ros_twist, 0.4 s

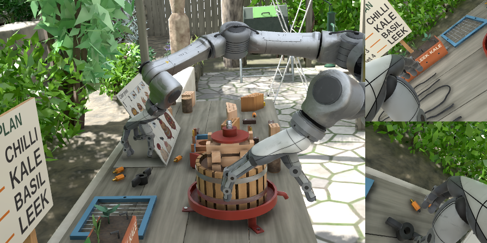R 818 -190 108, 0 1 -100, 83 -56 -1, 53, tips 13 16 134, 25 85 135, 7 85 135, -11 44 71. L 587 389 203, 3 -1 -100, -96 27 -3, 104, tips 7 27 126, 25 -129 125, 7 -129 125, -12 -129 121. Base. Camera 833 1143 602, -11 -95 -29, -99 14 -7

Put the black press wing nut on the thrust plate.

right_twist: {linear: {x: 0.003, y: 0.000, z: -0.132}, angular: {x: -0.02, y: 0.00, z: 0.04}}
right_gripper: {position: 0.051}
right_thumb: {thumb_x: 0.000, thumb_y: 0.000, thumb_z: 0.000}
right_index: {index_x: 0.000, index_y: 0.000, index_z: 0.000}
right_middle: {middle_x: 0.000, middle_y: -0.003, middle_z: 0.000}
right_ring: {ring_x: 0.000, ring_y: 0.000, ring_z: 0.000}
left_twist: {linear: {x: 0.000, y: 0.000, z: 0.000}, angular: {x: 0.00, y: 0.00, z: 0.00}}
left_gripper: {position: 0.104}
left_thumb: {thumb_x: 0.000, thumb_y: 0.000, thumb_z: 0.000}
left_index: {index_x: 0.000, index_y: 0.000, index_z: 0.000}
left_middle: {middle_x: 0.000, middle_y: 0.000, middle_z: 0.000}
left_ring: {ring_x: 0.000, ring_y: 0.000, ring_z: 0.000}
cmd_vel: {linear: {x: 0.000, y: 0.000}, angular: {z: 0.000}}
